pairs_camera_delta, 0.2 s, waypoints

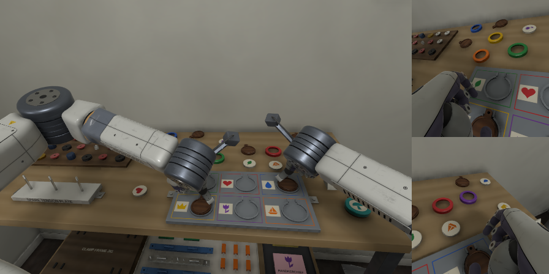R 230 96 615, -19 61 77, 81 -35 47, 32, tips 16 14 109, 15 79 110, 6 44 68, -9 40 60, -21 40 54. L -13 140 577, 30 73 61, 55 39 -74, 33, tips 16 -14 109, 15 -80 110, 6 -44 68, -10 -41 60, -22 -40 54. Base. Camera 458, -7 -86 -51

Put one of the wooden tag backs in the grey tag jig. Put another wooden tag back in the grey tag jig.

R: position x=+14 y=-19 z=+27 rotation rx=-0.1 ry=+1.5 rz=+0.4 grip=+1 thumb thumb_x=+0 thumb_y=+0 thumb_z=+0 index index_x=+0 index_y=+0 index_z=-1 middle middle_x=+0 middle_y=+0 middle_z=+4 ring ring_x=+0 ring_y=+0 ring_z=+3 little little_x=+0 little_y=+0 little_z=+1 | L: position x=-3 y=-27 z=+42 rotation rx=+0.9 ry=-0.1 rz=-1.9 grip=+1 thumb thumb_x=+0 thumb_y=+0 thumb_z=+0 index index_x=+0 index_y=+0 index_z=-1 middle middle_x=+0 middle_y=+0 middle_z=+6 ring ring_x=+0 ring_y=+1 ring_z=+4 little little_x=+1 little_y=+1 little_z=+4
